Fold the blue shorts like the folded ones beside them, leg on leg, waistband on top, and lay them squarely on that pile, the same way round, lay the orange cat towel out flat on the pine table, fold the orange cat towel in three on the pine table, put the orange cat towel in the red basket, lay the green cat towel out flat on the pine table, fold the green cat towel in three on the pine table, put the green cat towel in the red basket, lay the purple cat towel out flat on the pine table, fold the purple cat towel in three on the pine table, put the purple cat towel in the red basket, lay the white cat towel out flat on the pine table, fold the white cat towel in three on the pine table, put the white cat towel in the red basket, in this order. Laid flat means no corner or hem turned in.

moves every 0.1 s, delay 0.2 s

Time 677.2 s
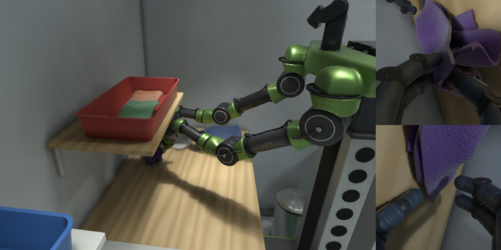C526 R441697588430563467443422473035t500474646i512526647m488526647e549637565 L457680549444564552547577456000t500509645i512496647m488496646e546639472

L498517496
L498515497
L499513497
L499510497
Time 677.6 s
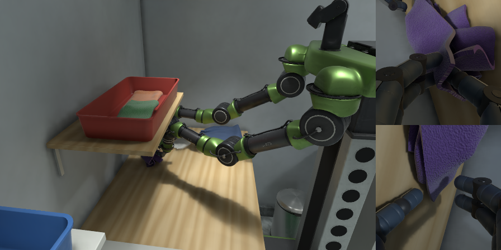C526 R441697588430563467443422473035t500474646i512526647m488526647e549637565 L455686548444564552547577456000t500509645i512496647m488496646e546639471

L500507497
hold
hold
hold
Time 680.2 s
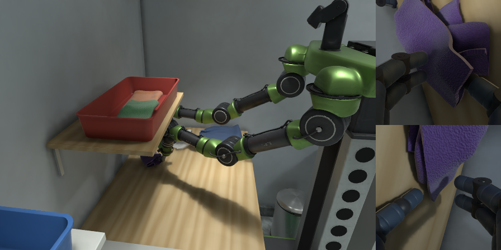C526 R441697588430563467443422473035t500474646i512526647m488526647e549637565 L455690547444564552547576456023t500521645i512480646m488481646e545639471

L501492500
L501491500
L501492499
L501493499
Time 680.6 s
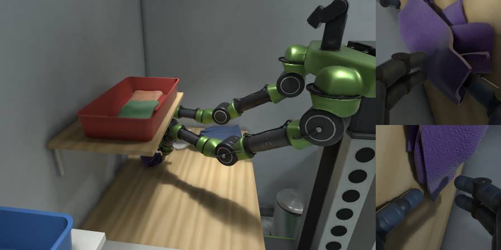C526 R441697588430563467443422473035t500474646i512526647m488526647e549637565 L455688547444564552547577456023t500521645i512480646m488481646e545638471

L501495499
hold
hold
hold
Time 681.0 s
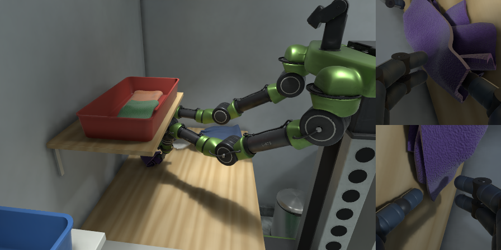C526 R441697588430563467443422473035t500474646i512526647m488526647e549637565 L455686547444564552547576456023t500521645i512480646m488481646e545638471

L500497498
L500496496
L499494495
L498493494
L497492493
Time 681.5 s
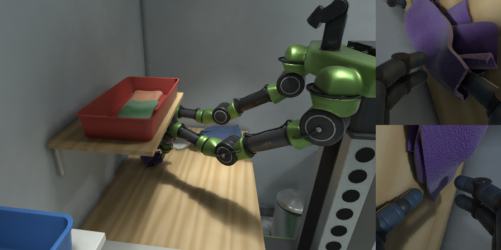C526 R441697588430563467443422473035t500474646i512526647m488526647e549637565 L454685547444564552547577456023t500521645i512480646m488481646e545638471

L497492493
L498492493
L498493494
L499494495
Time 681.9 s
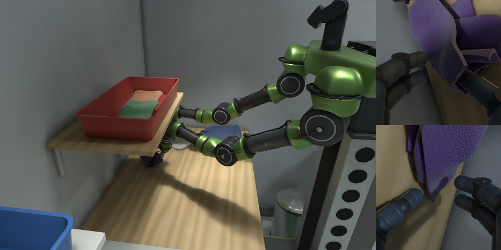C526 R441697588430563467443422473035t500474646i512526647m488526647e549637565 L453683545444564552547576456023t500521645i512480646m488481646e544638471

L500496496
hold
L501498498
hold
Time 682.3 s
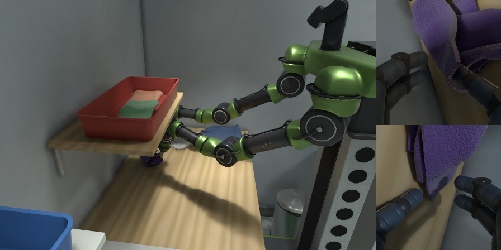C526 R441697588430563467443422473035t500474646i512526647m488526647e549637565 L452682544444564552547577456023t500521645i512480646m488481646e544639470

hold
hold
hold
hold
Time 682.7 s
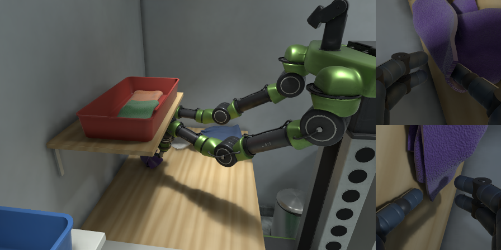C526 R441697588430563467443422473035t500474646i512526647m488526647e549637565 L452681544444564552547576456023t500521645i512480646m488481646e544639470

L501499499
hold
hold
hold
